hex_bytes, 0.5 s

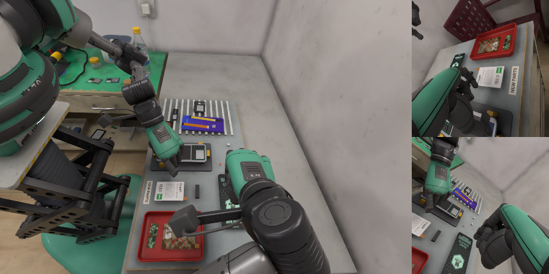R 73 356 192, -1 97 25, -2 -25 97, 0, tips 21 44 80, 18 48 125, 6 44 74, -10 40 66, -22 39 60. L -88 483 301, 1 100 0, -65 1 76, 35, tips 15 -12 111, 15 -81 112, 7 -44 74, -10 -40 66, -22 -39 59. Base. Camera 538, 5 75 66, 100 -6 0

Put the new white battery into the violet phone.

800800800800800800FFF8008008008008008008008008008008008008008008008BF6758087FB81EC3EA16800800800800800800800800800800800800800800800800800800
